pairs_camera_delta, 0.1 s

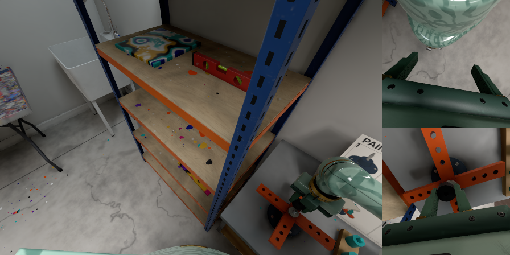R 355 251 532, 1 66 75, 63 58 -52, 32. L -249 664 677, 24 71 66, -37 69 -62, 110. Base. Camera 1491, 0 -66 -75

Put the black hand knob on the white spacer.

R: position x=-3 y=+11 z=-3 rotation rx=-0.5 ry=-0.3 rz=-0.3 grip=-32 | L: position x=+0 y=+0 z=+0 | base forward=+0 left=+0 turn_left=+0.0
